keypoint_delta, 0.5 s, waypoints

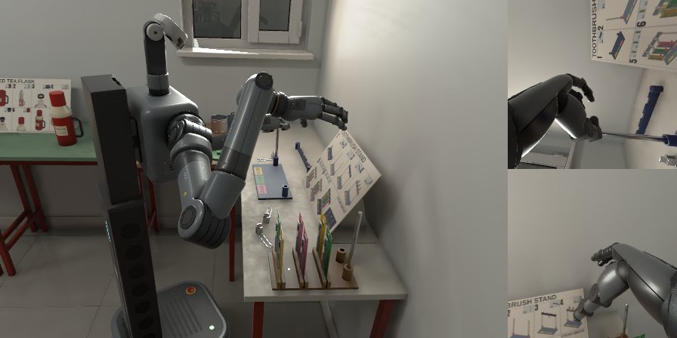R 203 331 928, 59 65 48, 80 -39 -46, 96, tips 17 -13 122, 29 106 123, 6 107 125, -18 107 121. L 120 541 1393, 37 51 78, -90 40 17, 17, tips 17 -23 108, 26 -69 109, 6 -43 75, -13 -40 66. Base. Camera 772, 1 47 88, 100 -3 0

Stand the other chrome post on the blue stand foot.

R500500500 L509394500507581397513570416t501500500i500500500m500500500r500500500 B500500500
